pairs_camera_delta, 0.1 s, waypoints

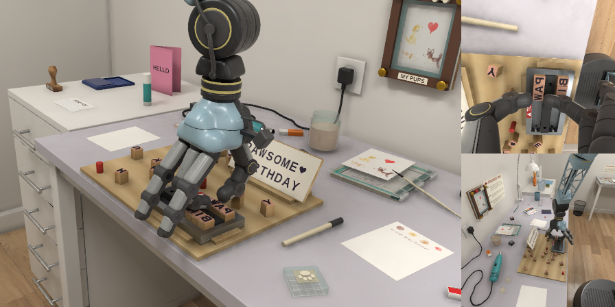R -27 79 752, -7 93 37, -74 20 -64, 17, tips 0 -22 158, 30 114 165, 0 19 160, -30 114 165. Base. Camera 399, 5 -92 -38

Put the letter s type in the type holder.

position x=+1 y=-8 z=-3 rotation rx=+0.1 ry=+0.6 rz=-0.3 grip=+1 thumb thumb_x=+0 thumb_y=+0 thumb_z=+0 index index_x=+0 index_y=+9 index_z=-7 middle middle_x=+0 middle_y=+0 middle_z=+0 ring ring_x=+0 ring_y=+9 ring_z=-7 | base forward=-1 left=+0 turn_left=+0.0
